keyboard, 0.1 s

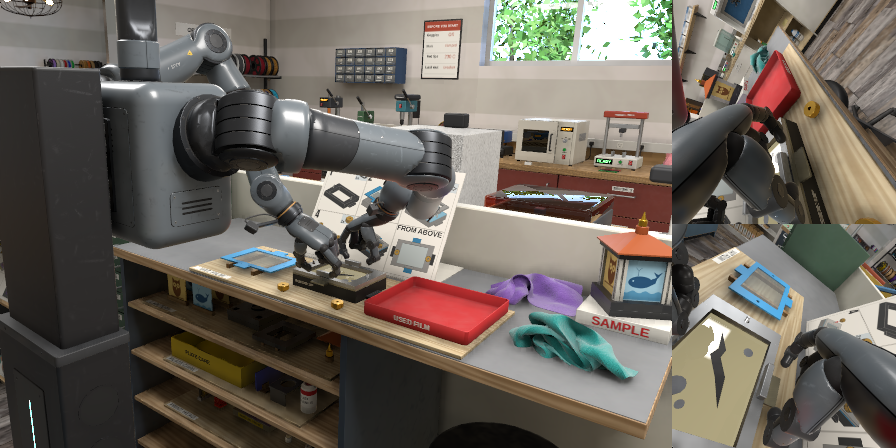R 67 414 1314, -1 100 0, -68 -1 73, 34, tips 17 13 114, 27 82 116, 6 44 75, -13 41 66. L -23 411 1201, 21 94 28, -87 5 49, 33, tips 17 -13 110, 27 -80 112, 6 -44 75, -13 -40 67. Base. Camera 473, 1 24 97, 100 -2 0

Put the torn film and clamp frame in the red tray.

R> f3 x1 thumb 0 -1 -2 index 0 1 0 ring 0 -1 0 L> f3 x5 index 0 0 -1
